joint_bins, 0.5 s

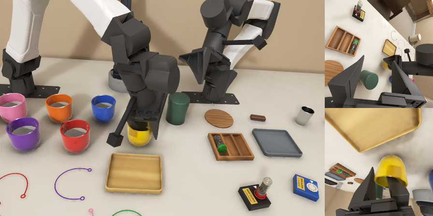R joints 55 24 96 48 68 -100, 286 66 33, -20 37 -91, -40 -87 -27, 28. L joints 49 -65 148 53 107 -120, 249 211 161, 66 -32 -68, 10 -86 51, 75. Camera 738 -11 455, -79 17 -59, 12 98 13

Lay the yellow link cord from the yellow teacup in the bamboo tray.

126 108 160 87 121 129 96 128 128 128 128 128 128 255
